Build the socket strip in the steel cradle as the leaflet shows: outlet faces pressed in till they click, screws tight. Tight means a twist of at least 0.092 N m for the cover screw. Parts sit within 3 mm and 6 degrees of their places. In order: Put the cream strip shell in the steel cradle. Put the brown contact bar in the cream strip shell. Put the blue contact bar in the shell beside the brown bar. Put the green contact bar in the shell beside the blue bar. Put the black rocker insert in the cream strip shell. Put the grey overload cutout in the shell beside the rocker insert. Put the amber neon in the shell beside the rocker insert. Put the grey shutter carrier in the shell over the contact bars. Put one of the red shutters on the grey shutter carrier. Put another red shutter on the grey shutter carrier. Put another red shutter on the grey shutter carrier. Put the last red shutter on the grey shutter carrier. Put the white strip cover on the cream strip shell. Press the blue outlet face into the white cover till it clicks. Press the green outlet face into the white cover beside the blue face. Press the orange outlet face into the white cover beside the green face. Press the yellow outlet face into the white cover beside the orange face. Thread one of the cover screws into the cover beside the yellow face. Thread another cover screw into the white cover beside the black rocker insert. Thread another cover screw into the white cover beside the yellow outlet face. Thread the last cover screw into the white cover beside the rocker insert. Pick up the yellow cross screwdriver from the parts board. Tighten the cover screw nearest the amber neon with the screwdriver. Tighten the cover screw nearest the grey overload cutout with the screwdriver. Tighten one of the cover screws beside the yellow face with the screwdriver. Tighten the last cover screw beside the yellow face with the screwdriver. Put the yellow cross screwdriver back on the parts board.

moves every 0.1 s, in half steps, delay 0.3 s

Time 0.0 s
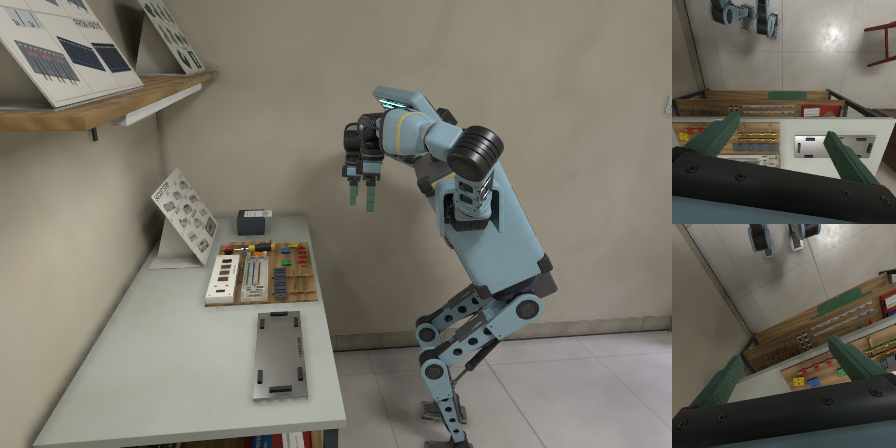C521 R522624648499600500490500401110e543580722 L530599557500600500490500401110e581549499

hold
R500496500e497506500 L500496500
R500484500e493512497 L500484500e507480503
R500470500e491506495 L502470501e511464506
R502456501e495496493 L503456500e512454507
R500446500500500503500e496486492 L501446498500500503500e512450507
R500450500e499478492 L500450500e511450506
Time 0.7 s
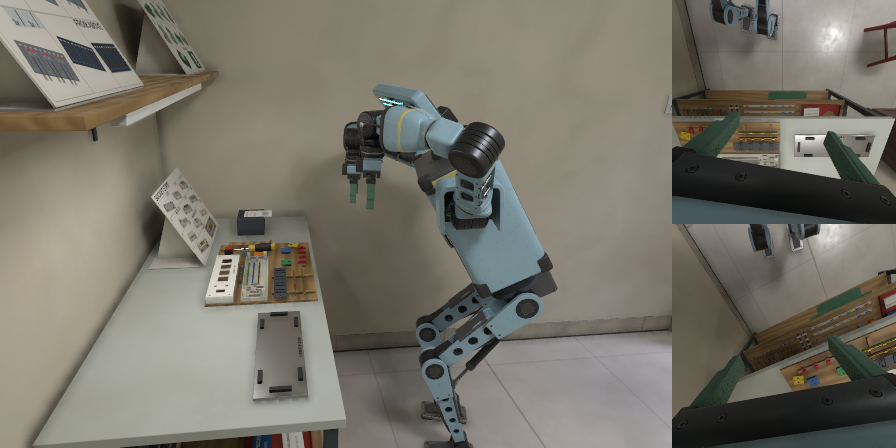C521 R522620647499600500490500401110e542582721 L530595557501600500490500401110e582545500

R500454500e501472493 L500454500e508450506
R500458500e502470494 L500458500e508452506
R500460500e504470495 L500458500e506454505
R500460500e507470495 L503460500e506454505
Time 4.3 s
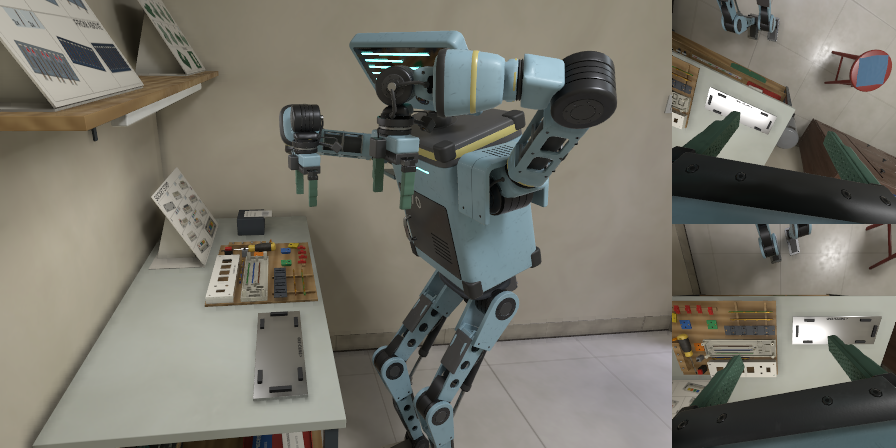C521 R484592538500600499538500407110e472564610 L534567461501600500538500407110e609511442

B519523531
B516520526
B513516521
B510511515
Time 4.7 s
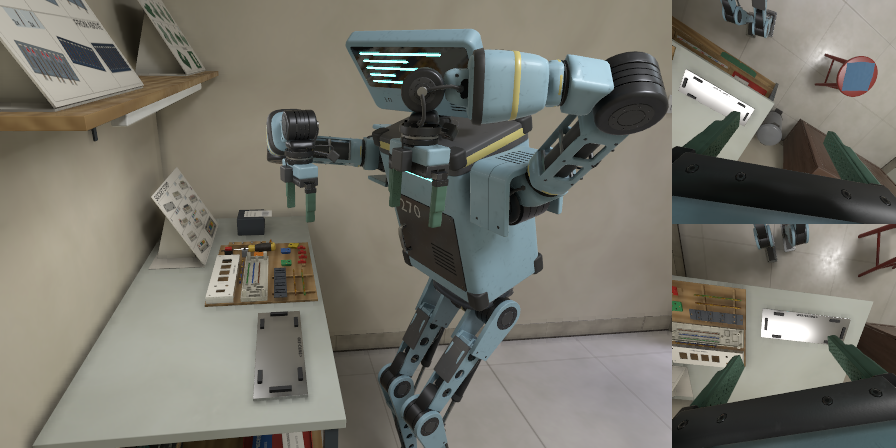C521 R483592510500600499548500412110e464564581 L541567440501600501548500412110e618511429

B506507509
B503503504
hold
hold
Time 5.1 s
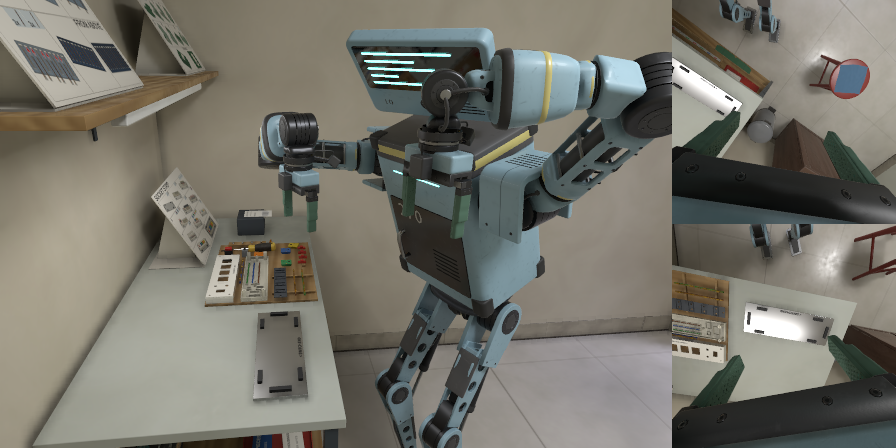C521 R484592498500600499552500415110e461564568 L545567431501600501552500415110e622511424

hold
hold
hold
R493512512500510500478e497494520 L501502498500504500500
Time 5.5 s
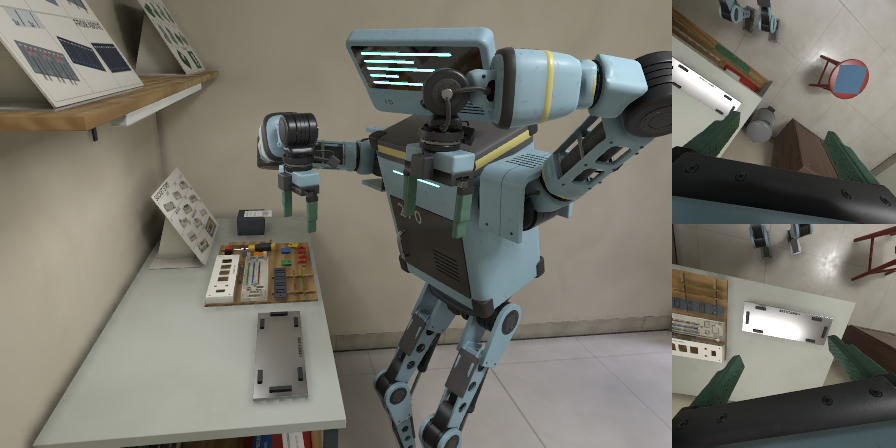C521 R484592499500600499552499415110e460564568 L545567432501600500552500415110e622511424

R485524529500522500500e492486545 L504504495502508501500e505518484
R475538547500534500500e490478569 L506508492503514503500e509526476
R470550560500544500500e492478586 L509512489503520503500e513526477
R463556568500550500500e496496592 L513514487502528504500
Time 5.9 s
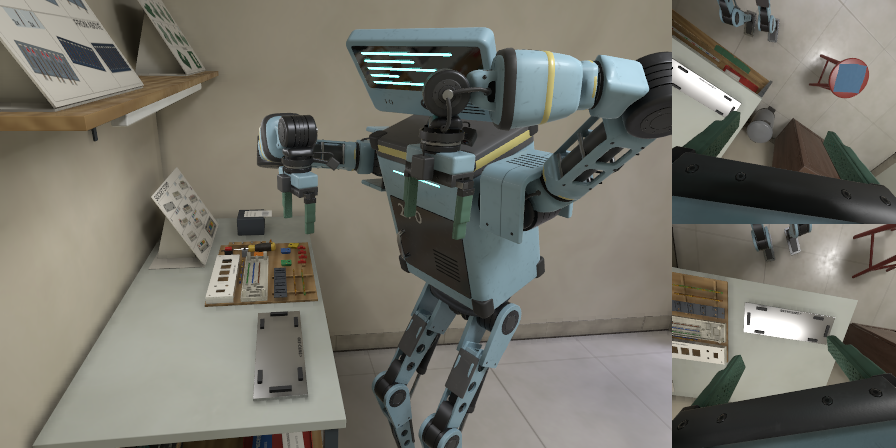C521 R482595501499600499545500411093e460562573 L546567431500600501549501413110e623512422

R462562572498552499500e498520588 L515520484503532505500
R460562573500554500500 L516522480503538505500
R461560571501554498500 L518524478503542505500
R461560571501554498500 L520524478504544508500
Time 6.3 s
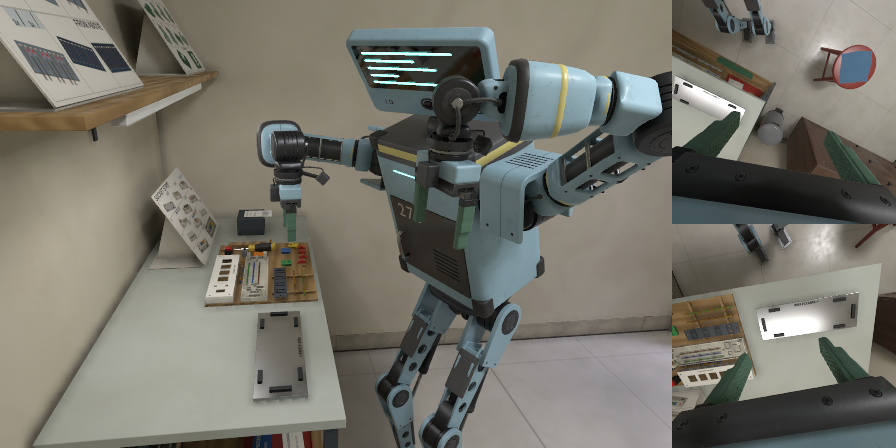C521 R474607516500600499510499400088e459562592 L548571428497600504531504405110e627519417

R461562574500554500500 L522526476504544508500
R462562572500552500500 L522528476502546510500
R461560571500552500500 L522528476502548510500
R460560573502554501500 L521526474501548511500
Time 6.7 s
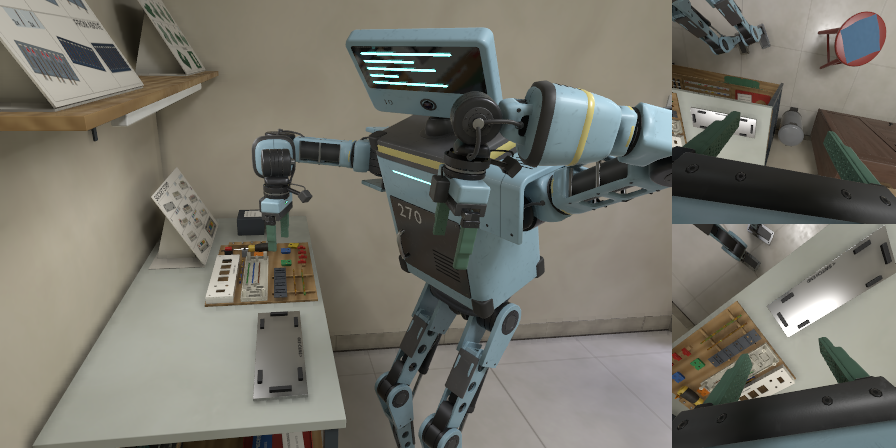C521 R465621532500600499468499405088e461569610 L553576423493599508497508400110e633531411

R460562573502554501500 L520526475500546510500
R461562571500552500500 L520526478500544510500
R462562572500552500500 L519524479500542510500
R462560572500554500500 L516522480500538510500
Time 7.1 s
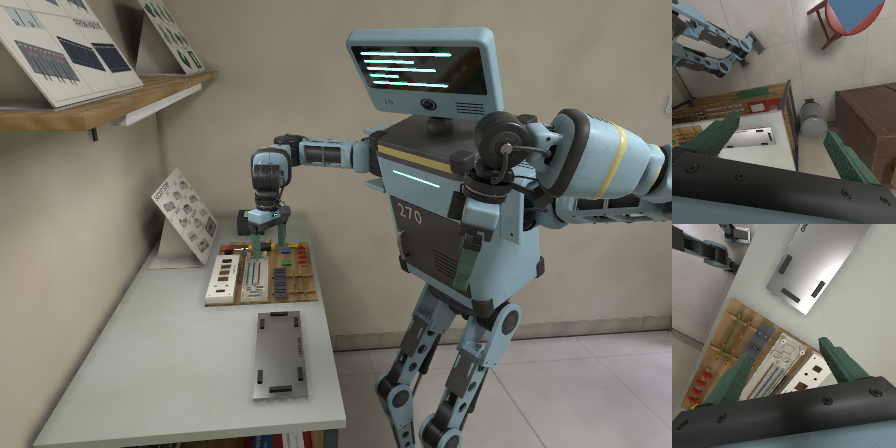C521 R456635548500600499432499426088e467575625 L557582417489598513461508408110e639545407

R461560571500554500500 L515520481500534510500
R462558567500550500500 L514518486499528507500
R465552562502544501500 L510514488498522506500
R475538547502534501500 L508508491499516504500
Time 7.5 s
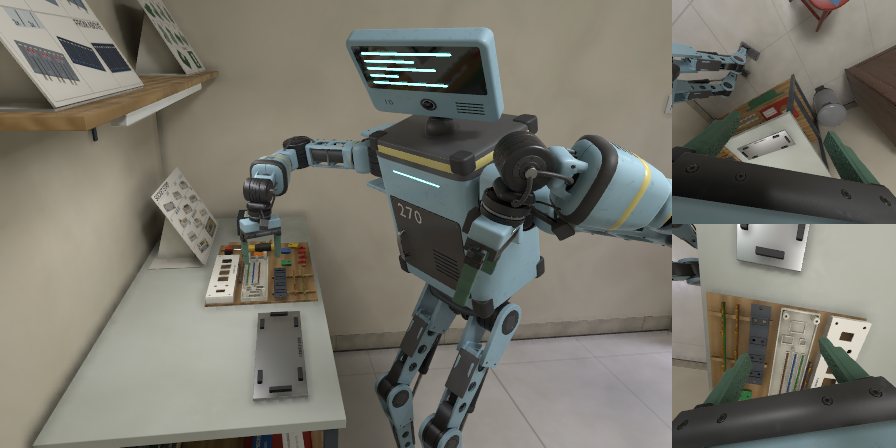C521 R447648564500600499408500460088e474578636 L561587413485597517435503424110e643557405

R483526530500524500500 L505506494500510503500
R490512515500512500500
hold
R500500500
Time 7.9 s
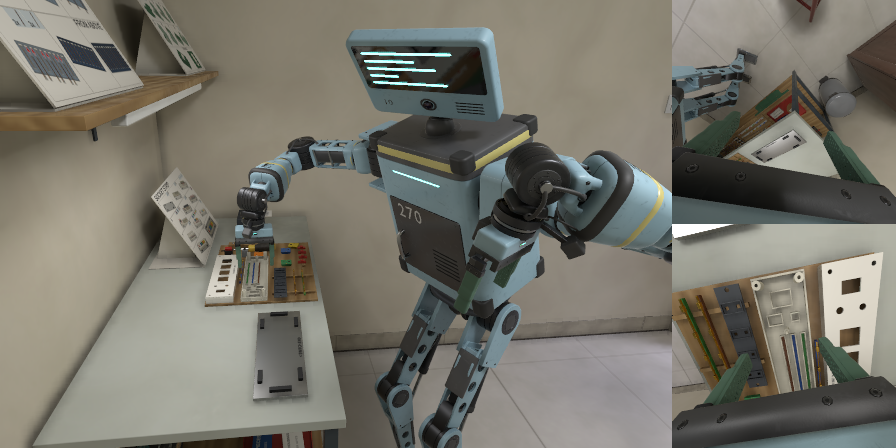C521 R441657575500600499401500486088e477579640 L563589411483597519426500433110e644563405

hold
R501504498
R500518500
R498536499499500502500
R497552497
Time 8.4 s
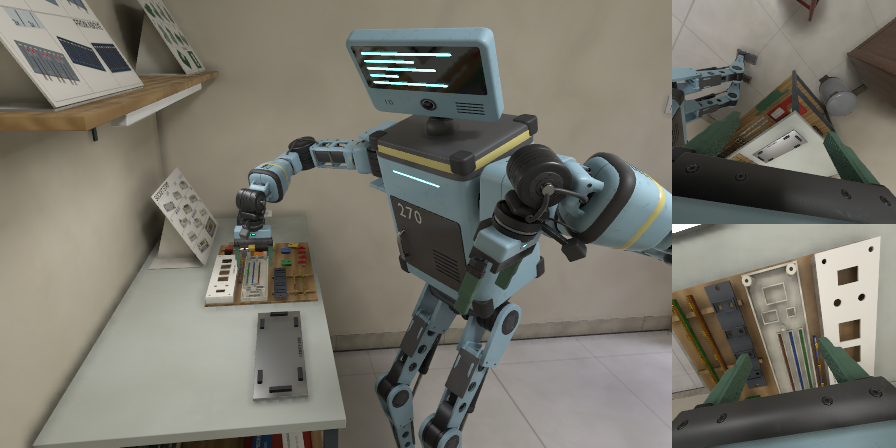C521 R441658575500600499401500487088e477580640 L563589411483597519426500433110e644563405

R497560500
R500550500
R500534500
R500518500e495500493
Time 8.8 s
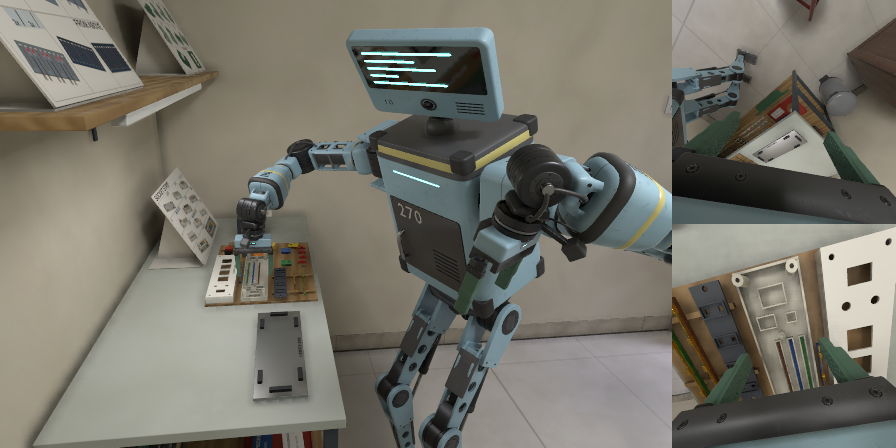C521 R440669575499600499401499487088e476583638 L563589411483597519426500433110e644563405

hold
hold
R500500500500500500460
R500500500500500500460
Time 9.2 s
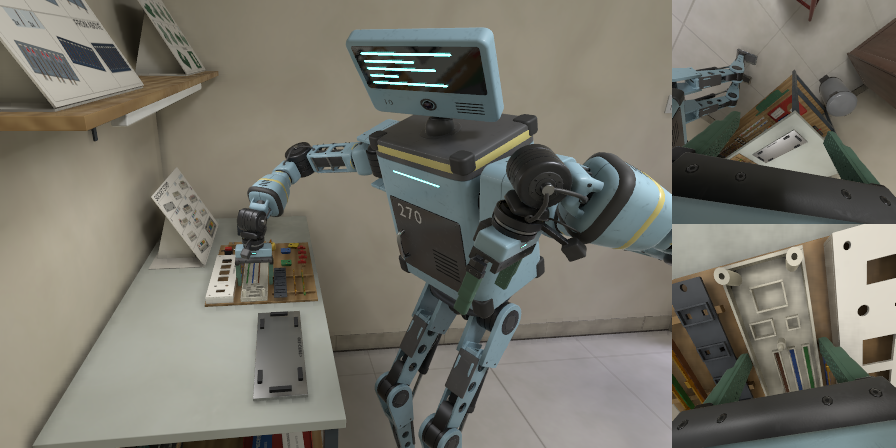C521 R440674575499600499401499487088e475584636 L563589411483597519426500433110e644563405

R500500500500500500460
R500500500500500500490
R500500500500500500490
R500500500500500500490
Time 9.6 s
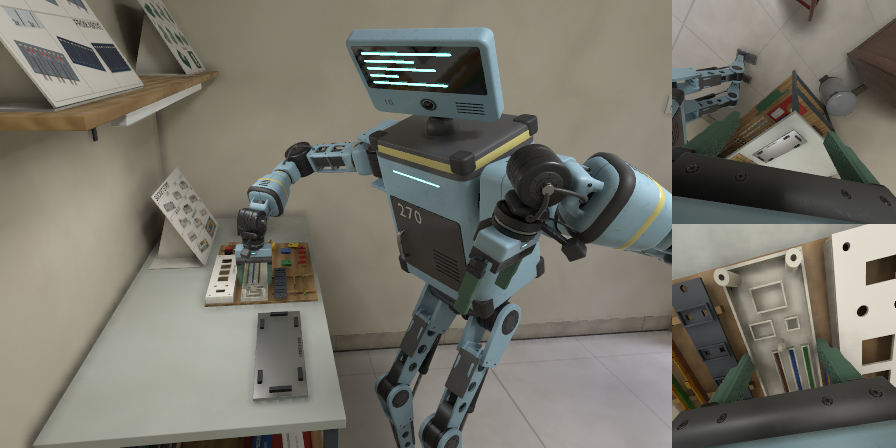C521 R440673575499600499401499487079e475584636 L563589411483597519426500433110e644563405

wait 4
R500480500
R500456500
R500430500
R503414493
R513420464
R523442436502500501500
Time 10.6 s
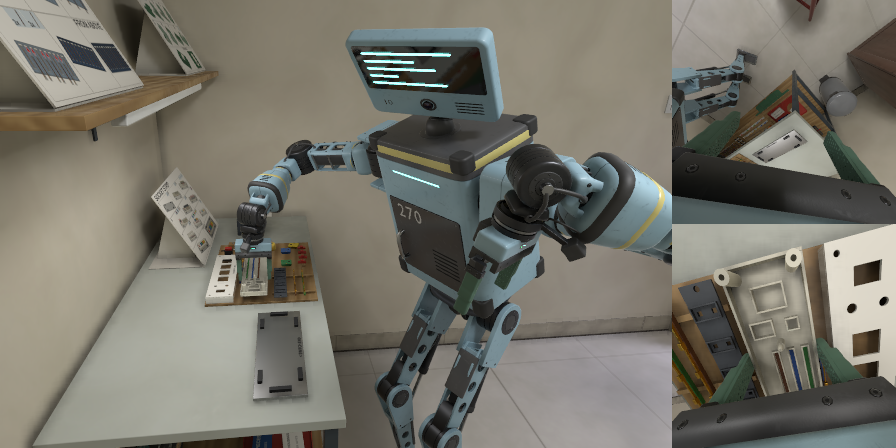C521 R441665575499600498401499487079e477581639 L563589411483597519426500433110e644563405

R531470414500498503500
R534492404e461508440
R536500401499500502500e458508428
R536498398497500503500
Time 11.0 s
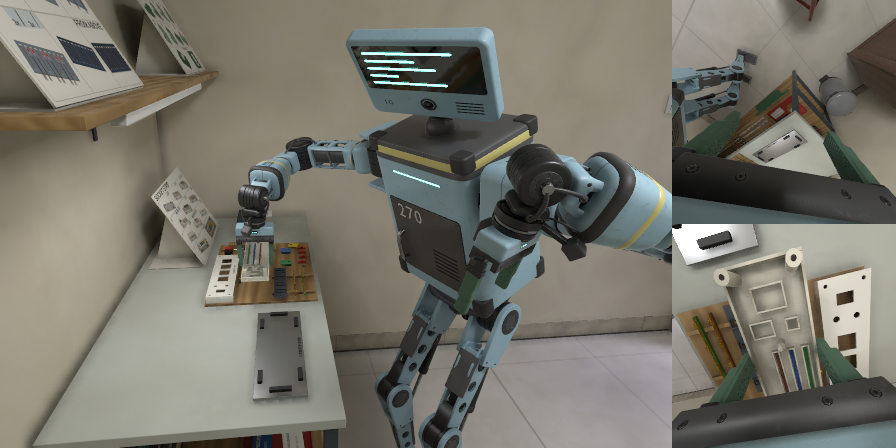C521 R445652563498600499401498487079e473580634 L563589411483597519426500433110e644563405

R537500399
R536500401500500503500
R536500401500500503500
R536500401499500502500
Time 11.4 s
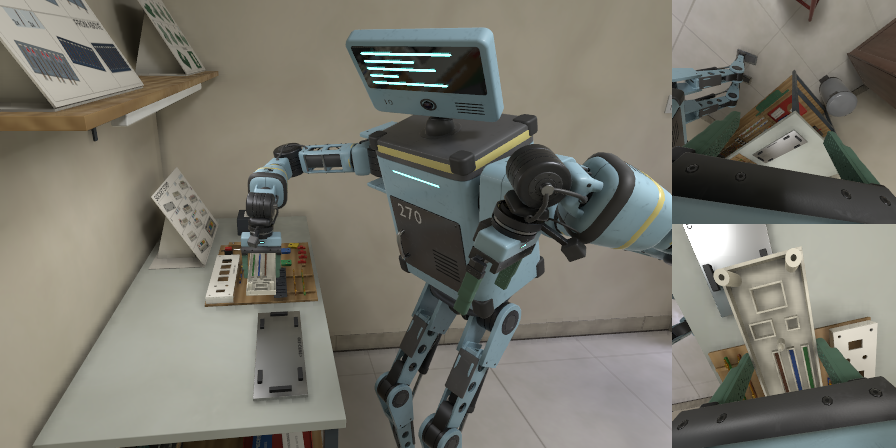C521 R454652540497600498401497487079e464583617 L563589411484597519426500433110e644563405

R536500401499500502500e485508403
R536498401497500503500e492506401
R536498401e498508401
R538500402e505508398
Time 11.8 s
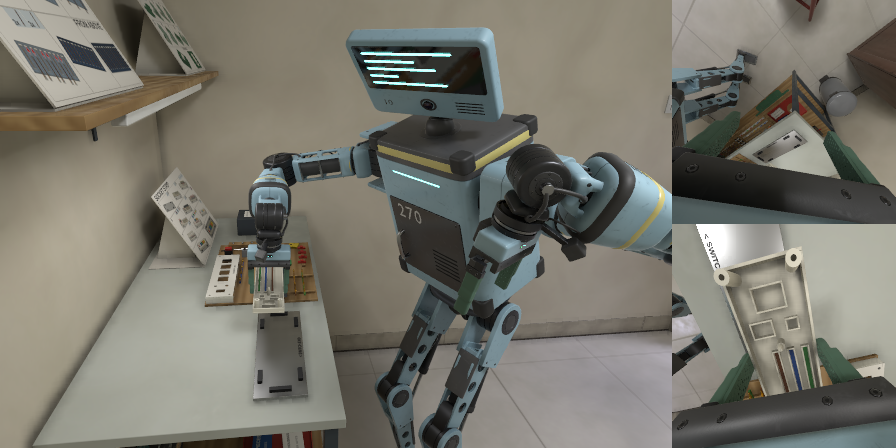C521 R462652518495600497401495487079e460586596 L563589411483597519426500433110e644563405

R538500402499500502500
R535500402
R532514415500500503500
R527526432
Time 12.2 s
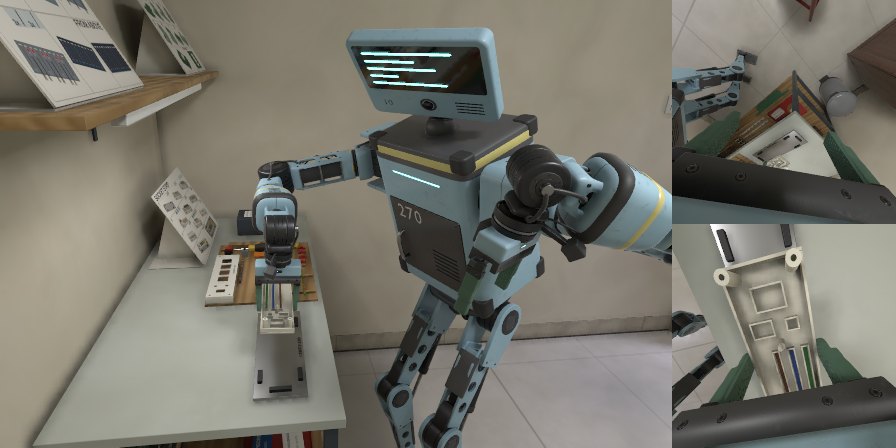C521 R470652496494600496401494488079e461588574 L563589411483597519426500433110e644563405

R518540455499498502500
R509548476
R503546493
R501538498
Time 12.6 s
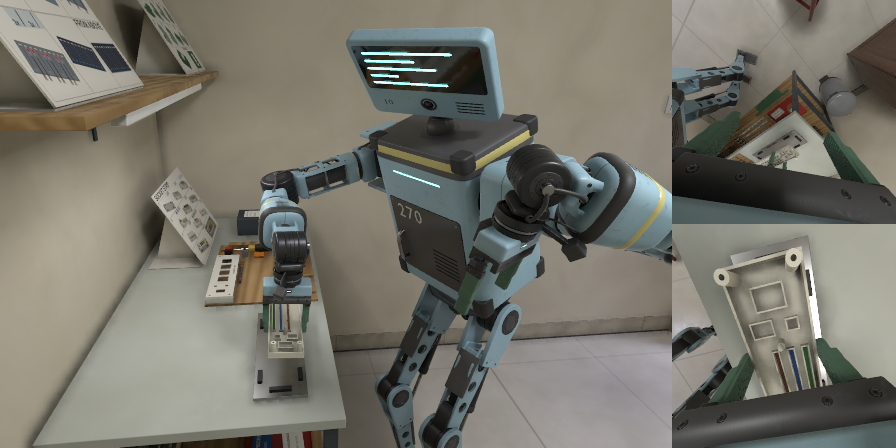C521 R476657480493600496401492487079e466591558 L563589410483597519426500433110e644563405

R500522500
hold
hold
hold
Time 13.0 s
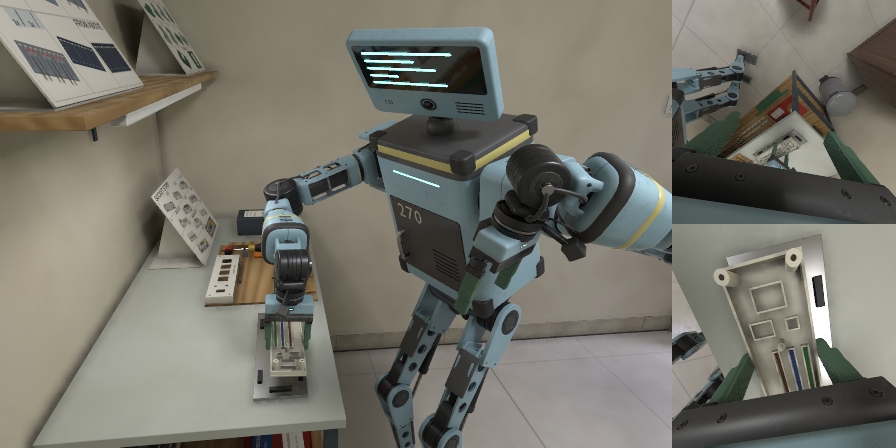C521 R476665479493600496401492487079e468596557 L563589411483597519426500433110e644563405

hold
R487502500500502500500
R474506500
R474512500
R484518500
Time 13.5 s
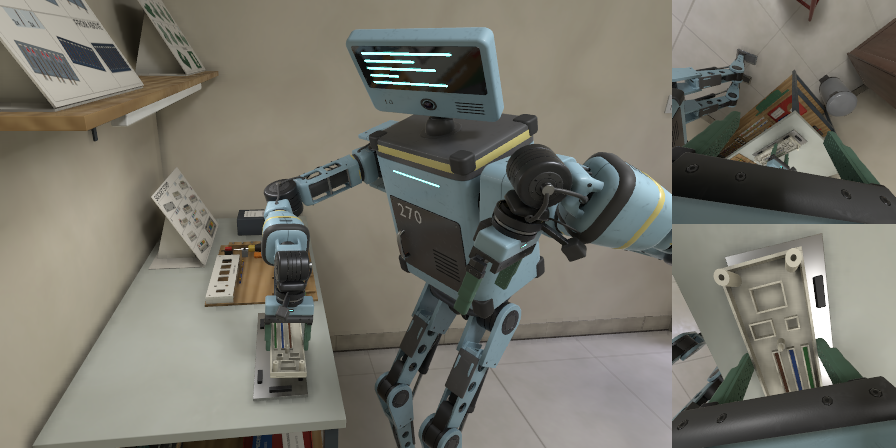C521 R475666479492600496401492487079e468596557 L563589411483597519426500433110e644563405

R493516499
R498512499
R499506504
R498502509502500501500
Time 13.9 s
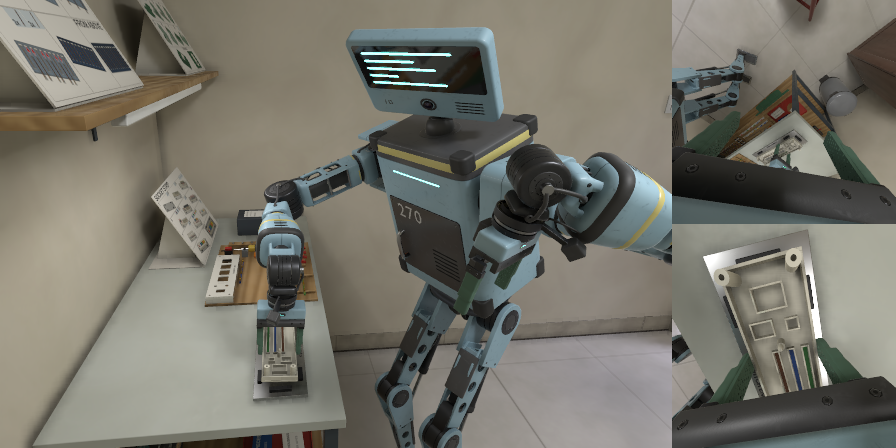C521 R471669479493600496401492488079e468597557 L563589411483597519426500433110e644563405

R498502506504500501500
R502506504
R505506504504500501500
R507504503503502500500
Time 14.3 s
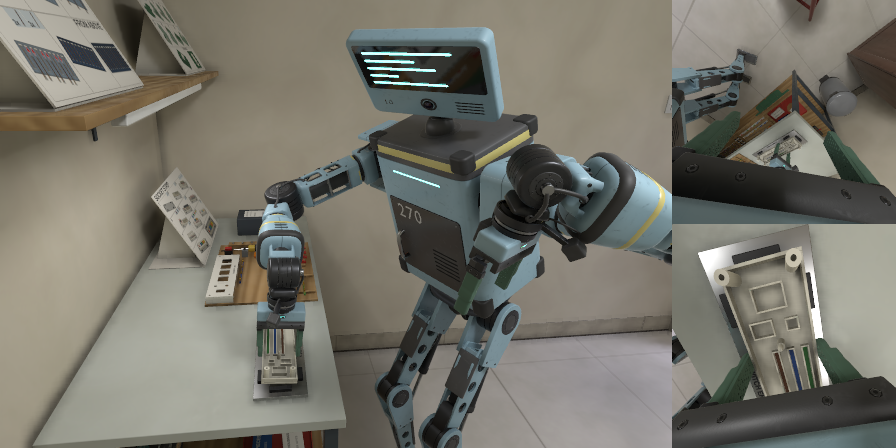C521 R471670480492600496401492488079e468598557 L563589411483597519426500433110e644563405

R506504502503502493500
R503508500504500485500
R502512501503500487500
R500512500
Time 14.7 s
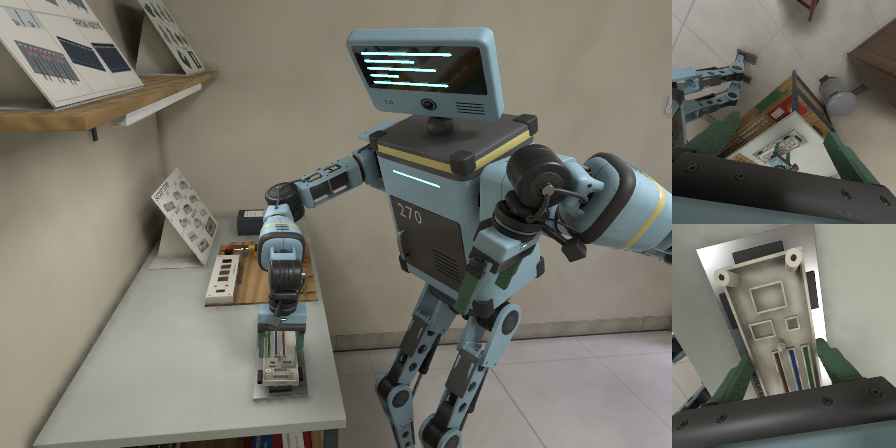C521 R472671480494600498401494487079e469598556 L563589411483597519426500433110e644563405

hold
hold
R500506500
hold
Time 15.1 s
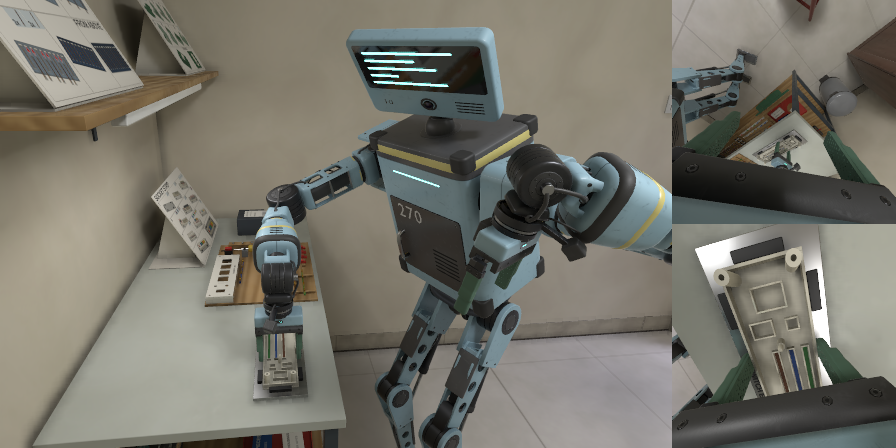C521 R472673480499600499401499487079e470599555 L563589411483597519426500433110e644563405

R500500500500500500500
hold
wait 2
R500500500500500500510
R500500500500500500506
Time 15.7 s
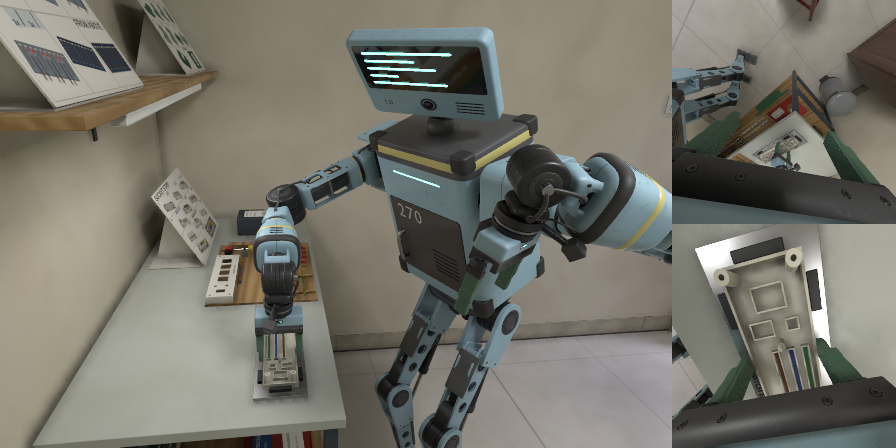C521 R472673479499600499401499487079e470599556 L563589411483597519426500433110e644563405

hold
R500488500
R499470502501500498500
R499446507501504498500
R501430518500510500478
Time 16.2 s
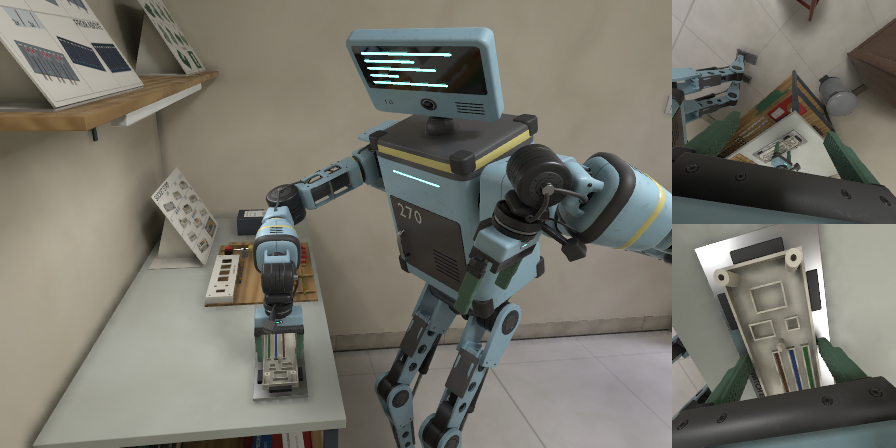C521 R472672480499600499401499487085e469599556 L563589411483597519426500433110e644563405

R498446550500524500500
R499480584500538500500
R501498601500546500500
R501502604501548498500
